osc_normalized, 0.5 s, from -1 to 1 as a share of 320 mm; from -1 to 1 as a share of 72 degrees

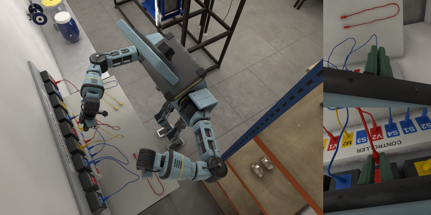R 616 -9 1090, 47 0 -88, -1 100 -1, 12. L 427 382 1140, 6 -3 -100, 42 91 -1, 3. Base. Camera 452 580 2128, -24 -41 -88, -86 51 -1

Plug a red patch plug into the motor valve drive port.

[0.001, -0.002, 0.000, 0.000, 0.000, 0.000, 1.00, 0.000, 0.000, 0.000, 0.000, 0.000, 0.000, 0.88, 0.000, 0.000, 0.000]
